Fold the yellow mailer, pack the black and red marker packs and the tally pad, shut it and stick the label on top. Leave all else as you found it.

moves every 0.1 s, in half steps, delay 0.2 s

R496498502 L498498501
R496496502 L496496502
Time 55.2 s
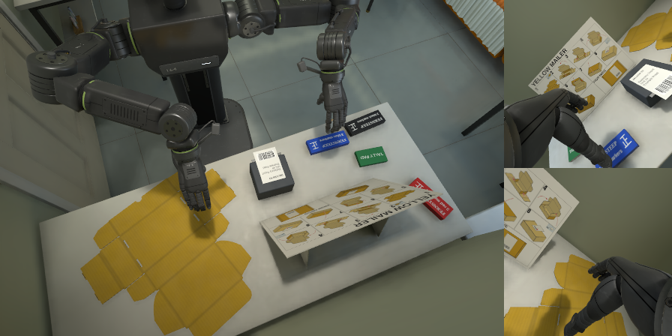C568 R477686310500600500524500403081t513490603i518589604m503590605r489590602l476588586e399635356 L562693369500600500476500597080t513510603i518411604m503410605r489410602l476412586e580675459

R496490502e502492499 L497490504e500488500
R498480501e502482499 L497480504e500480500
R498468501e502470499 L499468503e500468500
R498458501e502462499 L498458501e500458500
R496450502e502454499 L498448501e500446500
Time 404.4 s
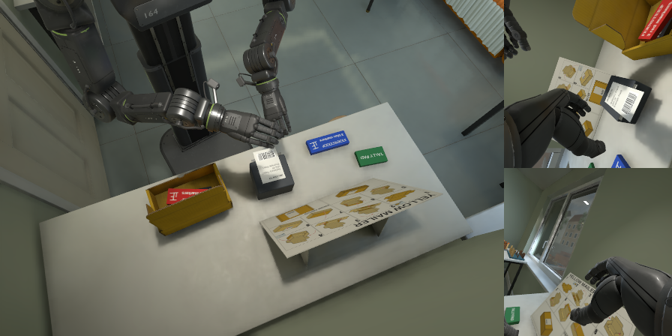C568 R527658339572569506563437455052t513507605i518572605m504572605r490572602l476574592e416674369 L536698367540591491495512599053t512493604i518428606m503428605r490428602l477427592e534668466

B517540519
B513531515
B509522511
B505512506
hold
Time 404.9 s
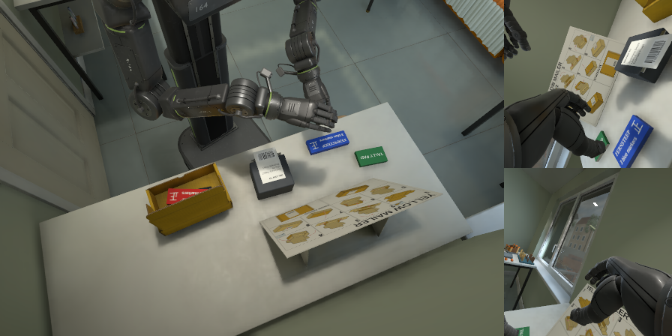C568 R553658348572569510566437459052t513507605i518572605m504572605r490572602l476574592e440674371 L561698376540591493489512599053t512493604i518428606m503428605r490428602l477427592e552668475

hold
hold
hold
hold
L543516492501498511500t500503500i500497500m500498500r500497500l500496499
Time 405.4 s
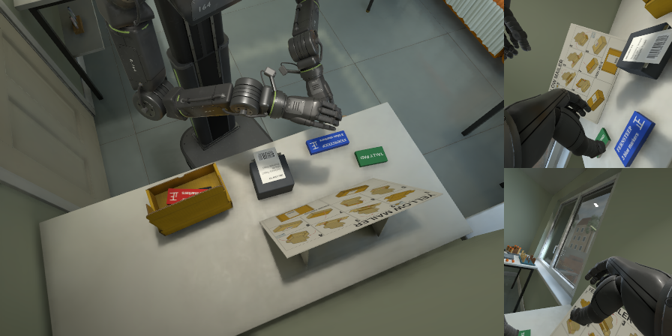C568 R553658348572569511566437459052t513507605i518572605m504572605r490572602l476574592e442674371 L561698376540591493489512599053t512493604i518428606m503428605r490428602l477427592e553668476

L583532478500496522500
L615544471500496531500t500507500i500493500m500493500r500493500l500493497
L625544468500494536500t500502500i500498500m500497500r500498500l500497499
L626544470500494536500t500506500i500494500m500494500r500494500l499494498
L625544468501494533500t500503500i500497500m500497500r500497500l499496499
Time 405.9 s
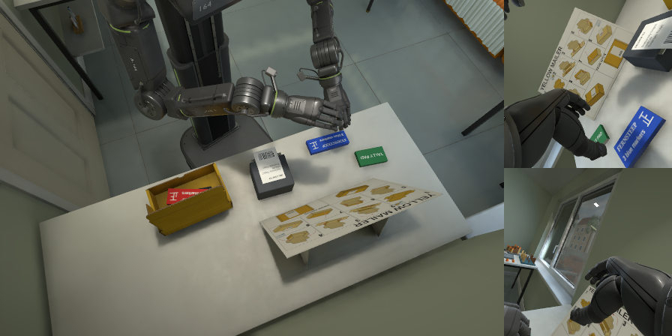C568 R554658348572569510566437459052t513507605i518572605m504572605r490572602l476574592e442674371 L575704372528596495486510599062t512498604i518423606m503423605r490422602l478423591e560666473

L622548467501494533500t500508500i500493500m500492500r500492500l499493497
L618552463500494531500t500508499i500493499m500492500r500493500l500494497
L613558458498494523500m500494500
L601558456l500498499
L567542468
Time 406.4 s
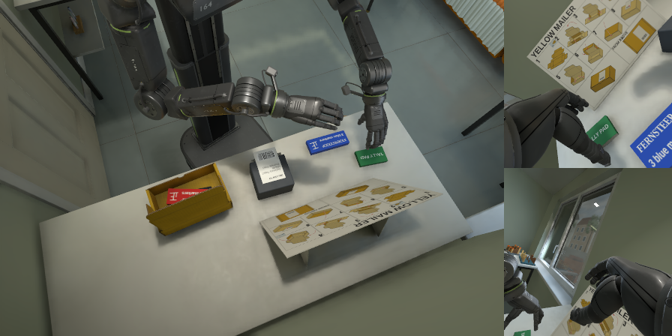C568 R554658348572569510566437459052t513507605i518572605m504572605r490572602l476574592e442674371 L601715365503600497480504598080t512507604i518413605m503414605r490413602l477415587e575660461

L530520485r500499500
hold
hold
hold
L497500499
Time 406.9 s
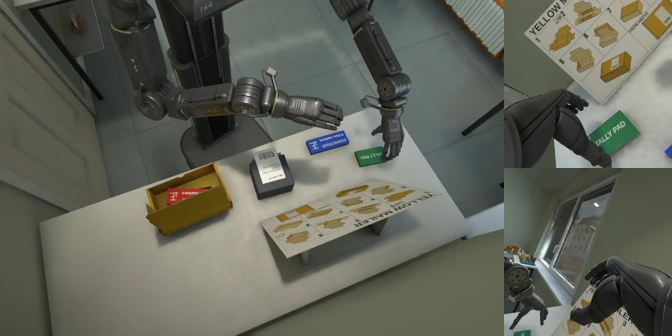C568 R554658348572569510566437459052t513507605i518572605m504572605r490572602l476574592e442674371 L612722360500600496478504598080t512509603i518414605m503412605r489412602l477414587e578657448

hold
L497516499
L497546499
L496572502
L498582501
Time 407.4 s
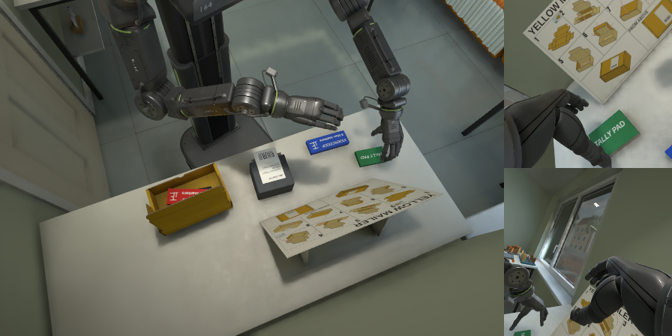C568 R554658348572569510566437459052t513507605i518572605m504572605r490572602l476574592e442674371 L612725359500600496479504598080t512509603i518414605m503412605r489412602l477414587e577658447

L498572501
L497556499
L496538502
hold
hold
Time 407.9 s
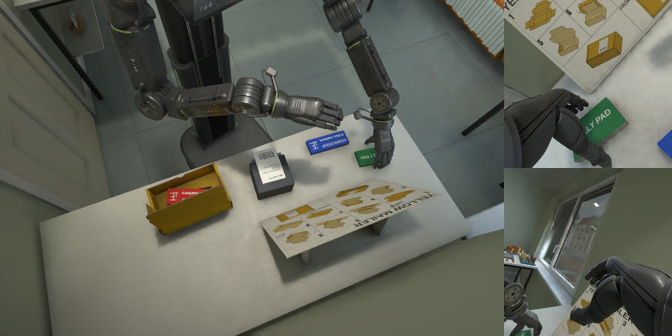C568 R554658348572569510566437459052t513507605i518572605m504572605r490572602l476574592e442674371 L612739359500600496479504598080t512509603i518414605m503412605r489412602l477414587e573660438

L498500501
hold
L498498501
Lt500491501i500504500m500505500r500504500l500504502
Li500504500
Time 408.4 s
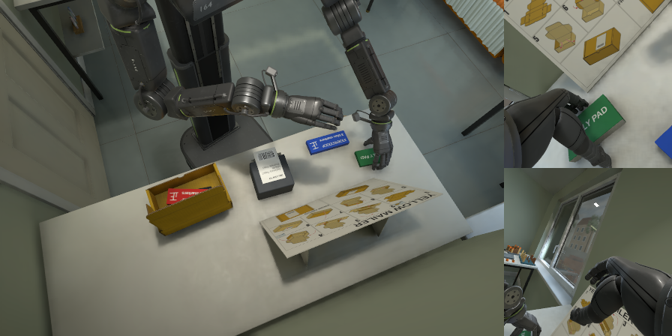C568 R554658348572569510566437459052t513507605i518572605m504572605r490572602l476574592e442674371 L612741359500600496479504598080t512509603i518414605m503412605r489412602l477414587e572660436

Li500502500m500505500r500504500
Lt500494500i500498499m500505500r500504500
Lt500494500i500497498m500505500r500504500
Lt500493500i500496498m500505500r500504500
Lt500493500i500492498m500505500r500504500
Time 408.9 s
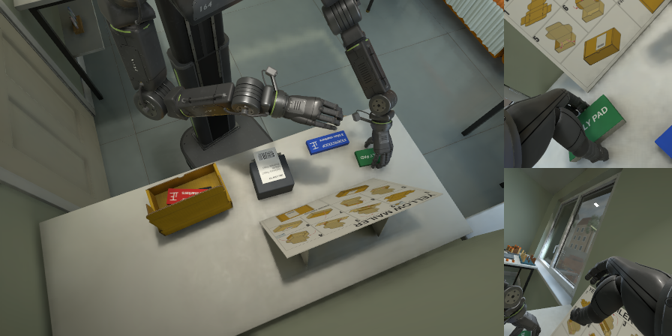C568 R554658348572569510566437459052t513507605i518572605m504572605r490572602l476574592e442674371 L612741359500600496479503598067t512500604i517421607m503421605r490418602l477417589e572660436

Lt500493500m500505500r500504500
Lt500493500m500505500r500504500
Lt500493500m500505500r500504500l500497499
Lt500497501m500501500r500505500
Lt501492501i500503501m500501500r500501500
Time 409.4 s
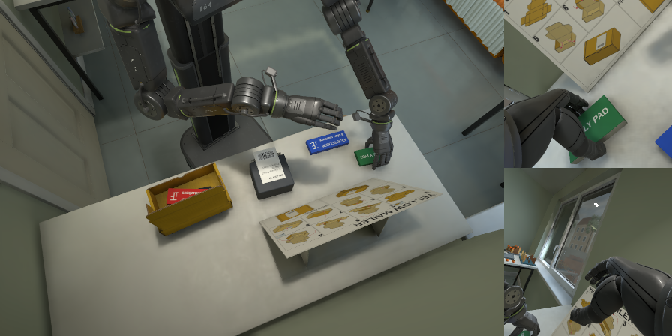C568 R554658348572569510566437459052t513507605i518572605m504572605r490572602l476574592e442674371 L612741359500600497479503598062t512495604i517413605m503427605r490425602l476416588e572660436

Lt501484500i500507502m500503500r500499500l500501501
L498500501499502498500t501479498i500510502m500505499
Lm500506499
Lt500484498m501509499r500503500
Lt500484498i500503501m501512499r500504500l500499500
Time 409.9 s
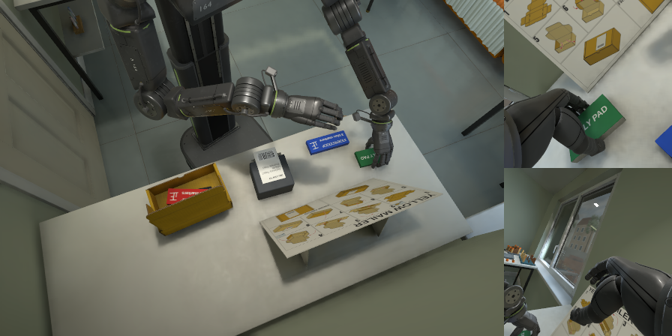C568 R554658349572569510566437460052t513507605i518572605m504572605r490572602l476574592e442674371 L612741359500600497479503598054t513490605i517422607m503425605r490424602l477417588e572659436

hold
Lr500504500
Lt499483497i500504500l500501501
L496494502
L496482502
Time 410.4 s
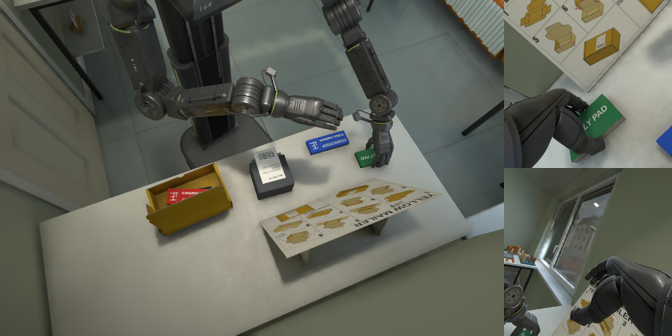C568 R554658348572569510566437459052t513507605i518572605m504572605r490572602l476574592e442674371 L612741359501600497479503598054t513490605i517422607m503425606r489425602l477417588e573659435

L498460501
L498432501
L498408501
L496394502
L496388502t498483498i500502501r501504500l500499500
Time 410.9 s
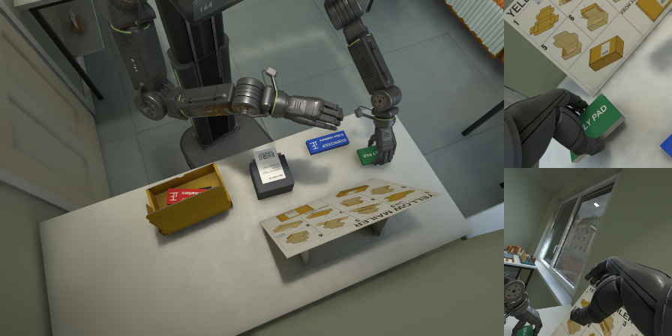C568 R554658348572569511566437459052t513507605i518572605m504572605r490572602l476574592e442674371 L612733359501600496479504598053t513490604i517423607m503425606r489425602l477418589e574659441

L498386501
L498406501
L497442499l500501501
hold
hold
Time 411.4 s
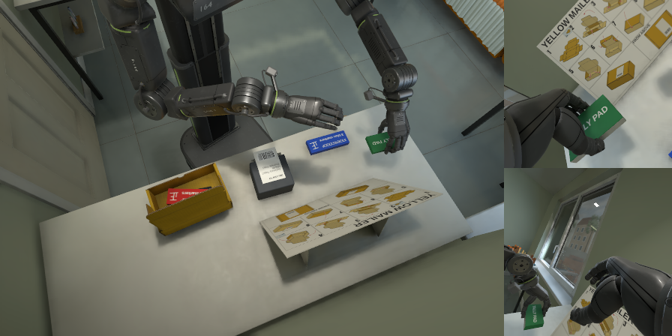C568 R554658348572569510566437459052t513507605i518572605m504572605r490572602l476574592e442674371 L612711359501600496479504598054t512491605i517422607m503425606r490425602l477418589e580655451

hold
L498498501
hold
hold
L496498500
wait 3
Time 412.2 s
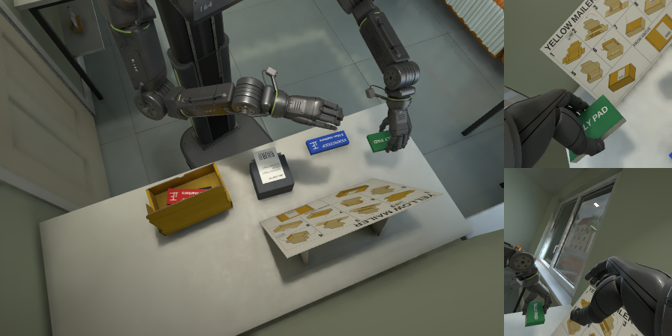C568 R554658348572569510566437459052t513507605i518572605m504572605r490572602l476574592e442674371 L612710359501600496479504598054t512491605i517423607m503426606r490425602l477418589e581655452

B500499500
B498494497
B495484492
B491473485
B488462480
B484453475
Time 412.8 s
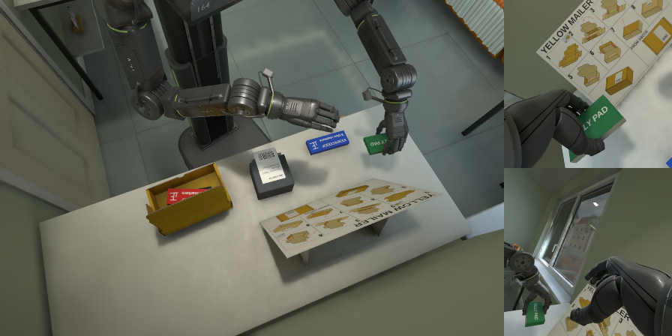C568 R550658346572569509566437459052t513507605i518572605m504572605r490572602l476574592e438674371 L608710356500600496481504598054t512491605i517423607m503426606r490425602l477418589e578655450

B482445471
L496496502 B479440468
B478437467
B478436466
B479437466
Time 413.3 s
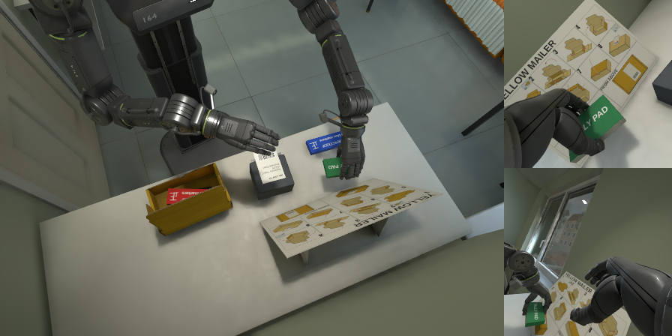C568 R512658330573569502561437452052t513507605i518572605m504572605r490572602l476574592e407674366 L571710334500600496491504600054t512491605i517423607m503426606r490425602l477418589e554655432

B480440468
B481446471
B484453475
B487461479
B491471485
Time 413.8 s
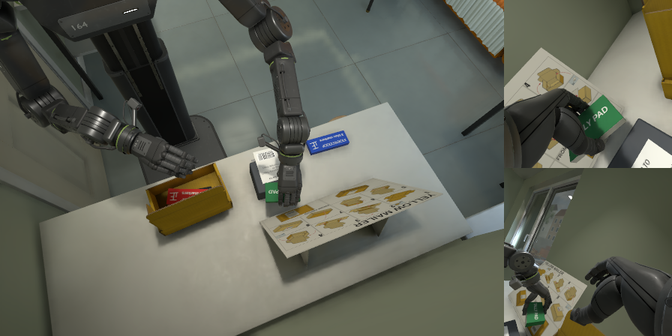C568 R464658317573569493555437445052t513507605i518572605m504572605r490572602l476574592e361674366 L523709313500600496503504600054t512491605i517423607m503426606r490425602l477418589e516655411

B494483491
hold
hold
hold
hold
